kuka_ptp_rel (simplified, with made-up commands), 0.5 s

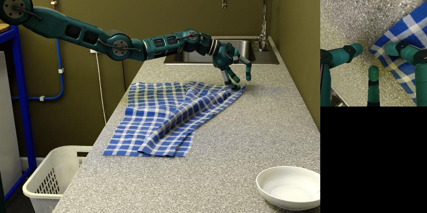R joints 18 58 38 -43 -32 -121, 780 -272 941, 51 -22 -83, -53 68 -51, 40, tips 0 -28 153, 25 14 152, -24 14 152. Torso joints 625. Camera -425 -1362 1432, 57 75 -34, 79 -62 -3

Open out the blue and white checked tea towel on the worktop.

PTP_REL {A1 3.65, A2 -1.33, A3 18.13, A4 15.98, A5 -23.69, A6 -19.74}
GRIP(39.7)
SET_index({index_x -1.2, index_y -0.9, index_z -0.3})
